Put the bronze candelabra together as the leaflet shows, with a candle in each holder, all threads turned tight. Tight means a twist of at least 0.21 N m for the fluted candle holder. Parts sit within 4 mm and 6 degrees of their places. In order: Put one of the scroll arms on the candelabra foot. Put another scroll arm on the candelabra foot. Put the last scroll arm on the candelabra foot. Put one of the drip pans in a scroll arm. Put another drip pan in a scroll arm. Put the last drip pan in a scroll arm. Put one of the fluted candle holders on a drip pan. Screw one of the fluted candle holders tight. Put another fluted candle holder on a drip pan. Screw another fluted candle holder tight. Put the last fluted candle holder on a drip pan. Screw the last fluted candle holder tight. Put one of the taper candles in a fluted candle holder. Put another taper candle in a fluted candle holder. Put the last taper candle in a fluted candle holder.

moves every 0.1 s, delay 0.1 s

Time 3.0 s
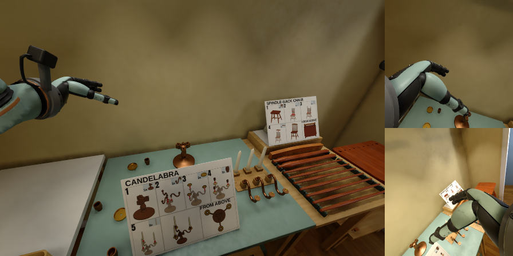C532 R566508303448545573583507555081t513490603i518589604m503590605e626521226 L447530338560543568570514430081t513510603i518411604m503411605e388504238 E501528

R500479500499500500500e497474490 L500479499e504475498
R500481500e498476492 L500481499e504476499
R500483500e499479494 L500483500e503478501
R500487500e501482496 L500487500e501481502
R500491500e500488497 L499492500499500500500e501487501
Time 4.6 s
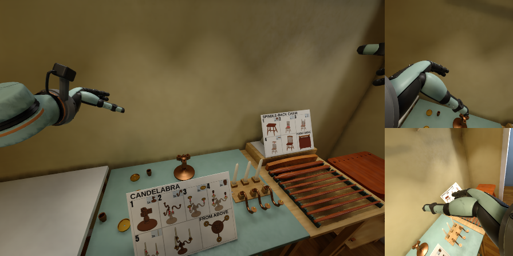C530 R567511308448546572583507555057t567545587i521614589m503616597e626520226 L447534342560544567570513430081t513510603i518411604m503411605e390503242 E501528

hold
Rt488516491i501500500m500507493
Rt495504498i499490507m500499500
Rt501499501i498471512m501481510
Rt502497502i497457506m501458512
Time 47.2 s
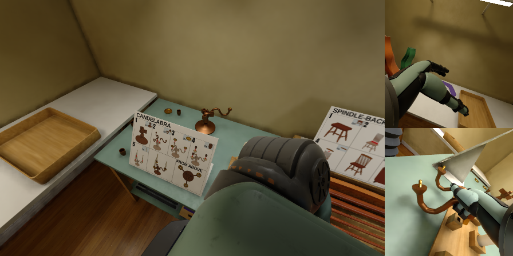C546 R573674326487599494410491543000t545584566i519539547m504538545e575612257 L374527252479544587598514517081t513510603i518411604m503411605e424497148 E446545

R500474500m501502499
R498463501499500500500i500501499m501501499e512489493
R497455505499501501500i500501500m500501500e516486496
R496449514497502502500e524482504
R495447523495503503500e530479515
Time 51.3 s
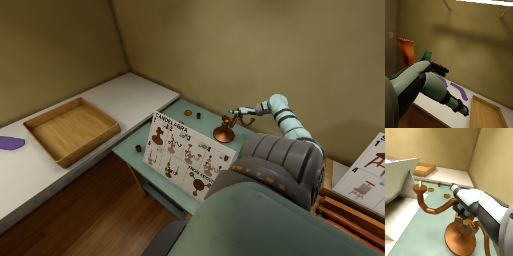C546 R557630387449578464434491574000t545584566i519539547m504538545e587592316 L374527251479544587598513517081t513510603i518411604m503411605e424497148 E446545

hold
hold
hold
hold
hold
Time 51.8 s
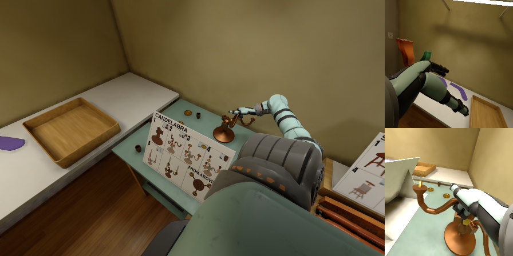C546 R556631387449578464434491574000t545584566i519539547m504538545e586591315 L374527251479544587598514517081t513510603i518411604m503411605e424497147 E446545

R487501507
R474506516
R469511521
R469515520501501499500
R479519512
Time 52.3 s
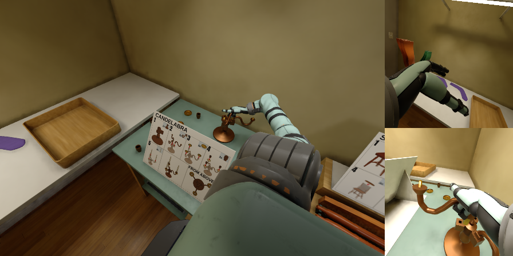C546 R546635394449578464434491574000t545584566i519539547m504538545e577594323 L374527252479544587598514517081t513510603i518411604m503411605e424497148 E446545

R491520504
R497512500
R500503499
hold
hold
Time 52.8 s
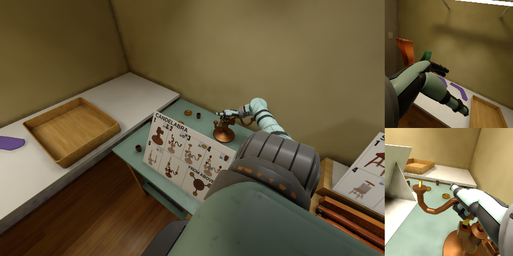C546 R542643397449579465434491575000t545584566i519539547m504538545e573596326 L374527252479544587598514517081t513510603i518411604m503411605e424497148 E446545

hold
hold
R500496498
hold
hold
hold
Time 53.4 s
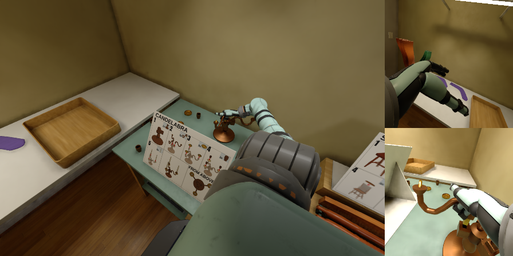C546 R542642396449579465434491575000t545584566i519539547m504538545e574596325 L374527252479544587598514517081t513510603i518411604m503411605e424497148 E446545

hold
R499498499
R499500500499499501500
R500502500499498501500
R500503499499498501500
R500503499
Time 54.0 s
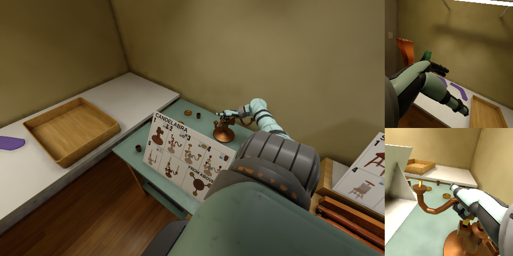C546 R542644397449578463433491574000t545584566i519539547m504538545e571596328 L374527252479544587598514517081t513510603i518411604m503411605e424497148 E446545

R500502499
R499501499
hold
R500499500
R500499501
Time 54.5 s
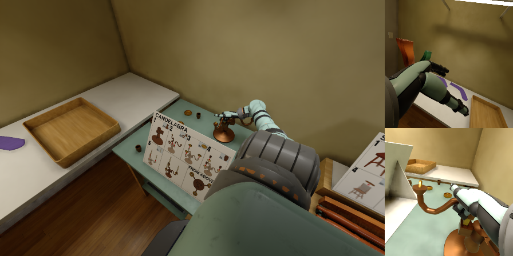C546 R542646397449577462433491573000t545584566i519539547m504538545e570596329 L374527251479544587598514517081t513510603i518411604m503411605e424497148 E446545

R499498501
R499497501
R500498501
R500498501
R501498500501500500500
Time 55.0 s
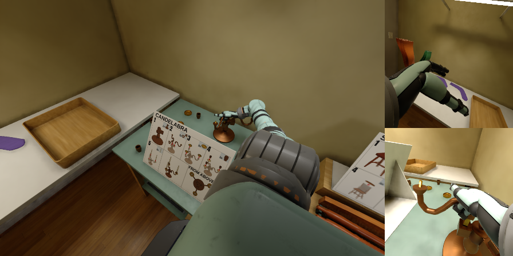C546 R541646398449577462433491573000t545584566i519539547m504538545e568595331 L374527252479544587598514517081t513510603i518411604m503411605e424497148 E446545

R501499499502500501500
R500500498504500501500
R500501498506500501500
R501502497506500502500
R501503497505500502500
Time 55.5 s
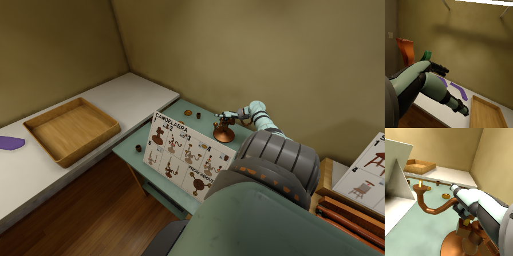C546 R542647398448579468433485572000t545584566i519539547m504538545e569597328 L374527252479544587598514517081t513510603i518411604m503411605e424497148 E446545

R501505497504500502500
R501506498503500501500
R500506499
R500503500
R500503499501500500500
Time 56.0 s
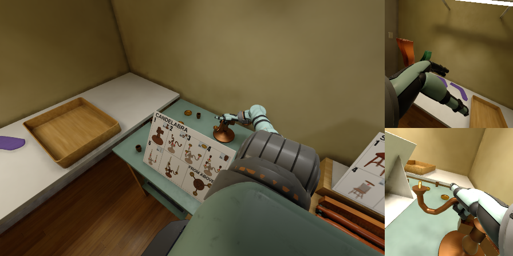C546 R542650397446580473433479571000t545584566i519539547m504538545e568599327 L374527252479544587598514517081t513510603i518411604m503411605e424497148 E446545

R500502498
R500501498501500499500
R500501499
hold
hold
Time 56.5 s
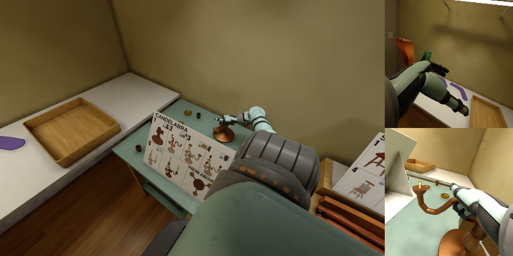C546 R542652397447581474433479571000t545584566i519539547m504538545e568599327 L374527252479544587598514517081t513510603i518411604m503411605e424497148 E446545

hold
R500498499i500502497m500502496
Rt502500500i500500502m500499502
Rt505498501i499502520m500500522
Rt507497501i500519538m500518543
Rt507497501i501526536m500531544
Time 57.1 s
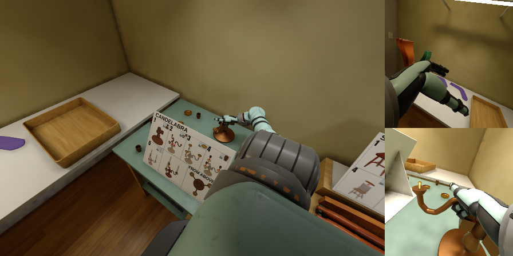C546 R542652397447581474433479571000t549583566i518539565m504536565e568599327 L374527252479544587598514517081t513510603i518411604m503411605e424497148 E446545

Ri502530523
Ri500516508
Ri500508502m500511503
Rm500506501
hold
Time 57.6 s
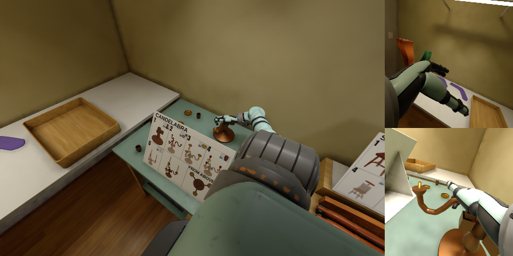C546 R542652397447581474433479571000t554580567i519567588m504569593e568599327 L374527252479544587598514517081t513510603i518411604m503411605e424497148 E446545

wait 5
R499498500
hold
hold
R499498499
R499498500
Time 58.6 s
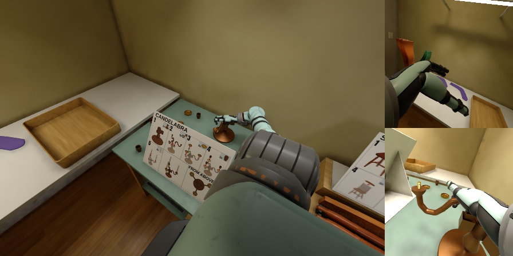C546 R542652397447581474433479571000t554580567i519568588m504571593e568599327 L374527252479544587598514517081t513510603i518411604m503411605e424497148 E446545

R499498500
hold
R499497499
hold
R500498500
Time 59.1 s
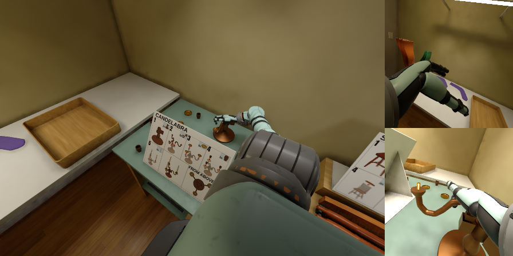C546 R541652398447581474433479571000t554580567i519568588m504571593e567599327 L374527252479544587598514517081t513510603i518411604m503411605e424497148 E446545

R499497500
hold
hold
R499496500
R499494501
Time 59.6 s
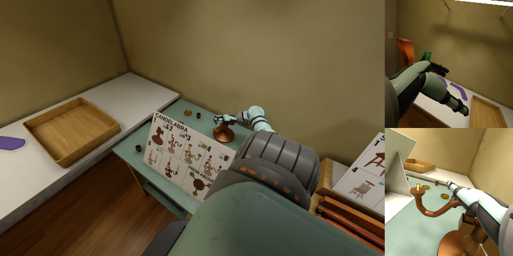C546 R541651398447581474433479571000t554580567i519568588m504571593e567599328 L374527252479544587598514517081t513510603i518411604m503411605e424497148 E446545

R499492501
R498489500
R498485500
R499482500
R500478500
